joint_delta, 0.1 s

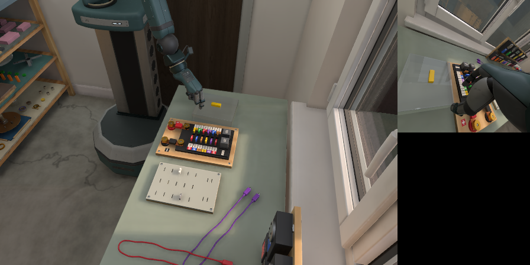R joints -55 49 110 -16 9, 360 472 801, -7 6 -100, 67 74 0, 33, tips 15 13 124, 15 80 125, 6 43 74. Torso joints 645. Base. Camera 1184 658 1533, -67 -14 -73, -20 98 -1

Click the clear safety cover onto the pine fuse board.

R476506479516430499t500501500i500500500m500500500
